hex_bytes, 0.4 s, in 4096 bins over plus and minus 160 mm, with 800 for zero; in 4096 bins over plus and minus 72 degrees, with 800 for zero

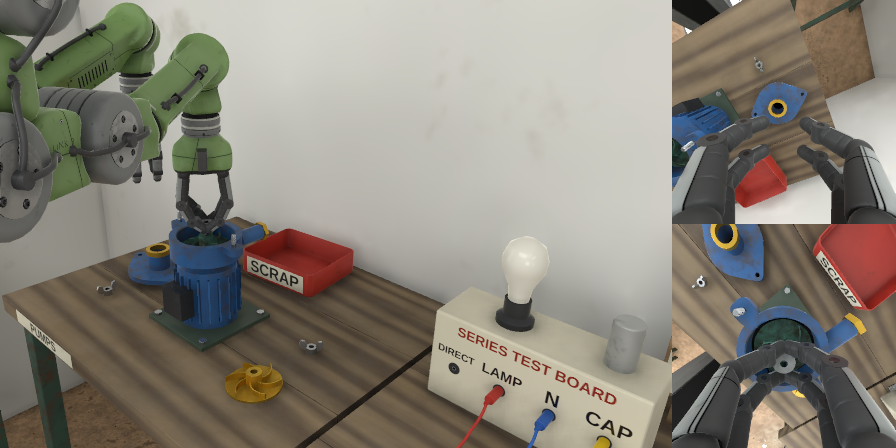R -200 391 915, 0 100 0, 98 0 20, 0, tips 19 -3 145, 18 5 146, -18 5 146, -18 -4 145. L -346 363 1082, 0 100 0, -38 0 92, 32, tips 19 24 147, 18 -24 147, -18 -24 147, -18 24 147. Base. Camera 576, 1 39 92, 100 -4 0

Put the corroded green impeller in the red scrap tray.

7FC7FB6EA800800800FF980978F87F80087F8D98008808CC8007788CA800800800800800800BDC800800800800800800800800800800800800800800800
